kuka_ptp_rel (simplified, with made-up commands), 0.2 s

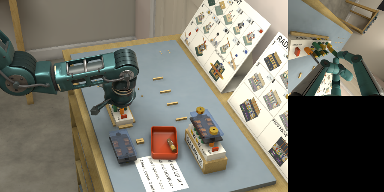R joints 37 26 74 17 -102 -96, 507 -128 951, 39 74 -55, 26 48 84, 19, tips 0 29 105, 10 6 153, -10 6 153. Torso joints 785. Base. Camera -174 -954 1737, 56 57 -61, 72 -69 2

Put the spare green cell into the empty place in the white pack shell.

PTP_REL {A1 0.10, A2 0.20, A3 -0.77, A4 -0.02, A5 0.50, A6 -0.26}
GRIP(3.7)
